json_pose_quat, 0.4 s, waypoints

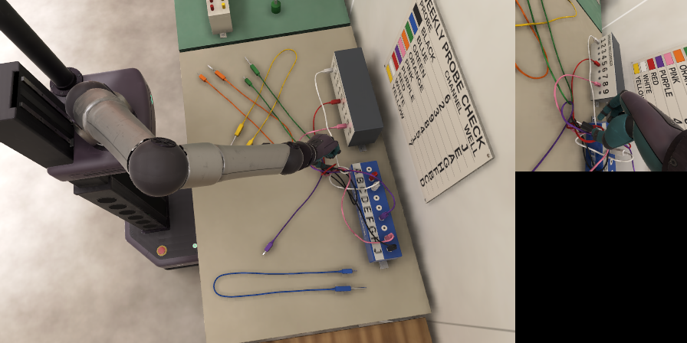R 616 -118 119, 34 -24 -91, 57 82 0, 9, tips 15 30 124, 15 63 125, 6 44 75, -10 40 66, -21 39 60. Base. Camera 422 -490 1168, 0 33 -94, 99 -14 -5
{"arm": {"position": [0.616, -0.118, 0.119], "rotation": [0.200, 0.292, 0.933, -0.065], "gripper": 0.009, "thumb": [0.015, 0.030, 0.124], "index": [0.015, 0.063, 0.125], "middle": [0.006, 0.044, 0.075], "ring": [-0.010, 0.040, 0.066], "little": [-0.021, 0.039, 0.060]}, "base": [0.000, 0.000, 0.000]}

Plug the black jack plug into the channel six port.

{"arm": {"position": [0.618, -0.119, 0.113], "rotation": [0.199, 0.293, 0.933, -0.063], "thumb": [0.015, 0.029, 0.124], "index": [0.015, 0.065, 0.125], "ring": [-0.010, 0.041, 0.065]}}
